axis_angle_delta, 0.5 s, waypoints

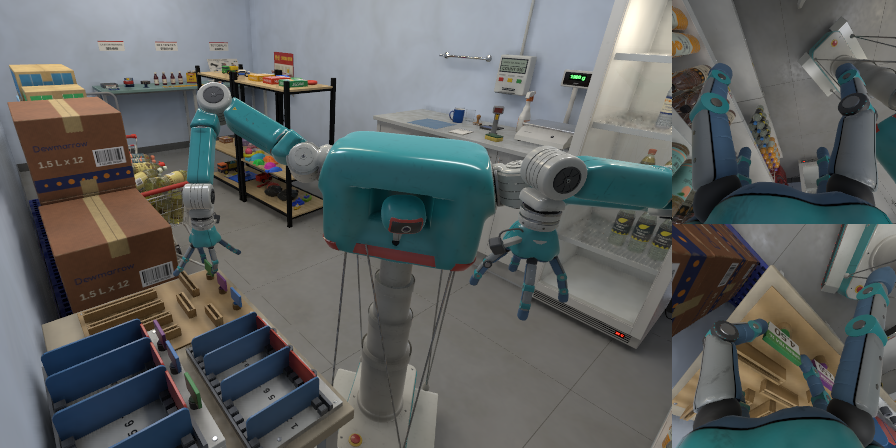R 217 -512 871, 0 1 -100, 56 83 0, 50, tips 0 -32 123, 93 0 111, 0 32 123, -92 0 112. L 389 251 1091, 0 0 -100, 0 -100 0, 126, tips 0 73 123, 73 0 123, 0 -73 123, -73 0 123. Base. Camera 1020 93 1485, -86 -24 -45, -29 96 3

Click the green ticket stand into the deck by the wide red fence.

right position: 0.1 0.2 2.9; gripper: 3.0; thumb: 0.0 3.4 -1.9; index: -0.3 0.0 0.3; middle: 0.0 -4.6 -3.2; ring: 0.2 0.0 0.2
left position: 0.0 0.0 0.0
